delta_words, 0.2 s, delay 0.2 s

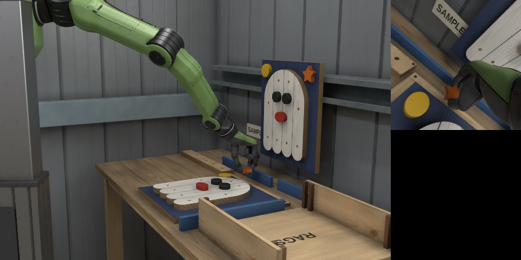R 169 422 1530, 13 99 -3, 85 -9 52, 26, tips 16 25 124, 24 68 126, 6 65 125, -10 43 56. Base. Camera 486, 0 19 98, 100 0 0

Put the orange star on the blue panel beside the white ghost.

R right 29 up 4 near 98 cw 2 tipleft 5 close 15t501519495i498489497m501492497r500500500 B500500500
